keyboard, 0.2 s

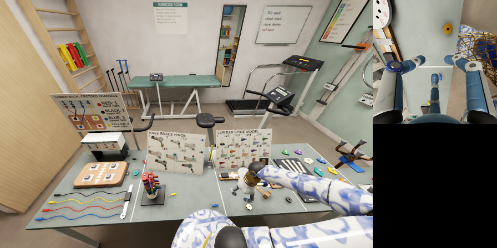R 307 739 316, -1 100 4, -49 3 -87, 46, tips 0 -31 147, 27 15 147, -27 15 147. Base. Camera 852, 0 61 79, 100 0 0

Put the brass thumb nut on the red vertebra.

> d35 f22 s17 k1 q5
